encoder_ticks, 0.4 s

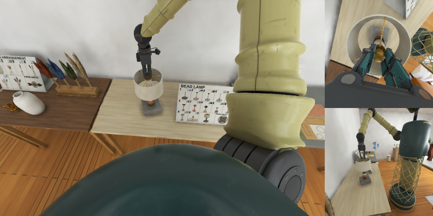R joints 135 29 18 107 129 44 148, 719 -280 370, 0 1 -100, -92 38 1, 25. Torso joints 820. Base. Head -30 55. Camera 113 -37 917, 50 -29 -82, -50 -87 0
3588,2375,2256,3268,3515,2548,3728,25,820,0,0,2048,1707,2673

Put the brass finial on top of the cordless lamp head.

3605,2324,2205,3267,3593,2511,3971,15,820,0,0,2048,1709,2672
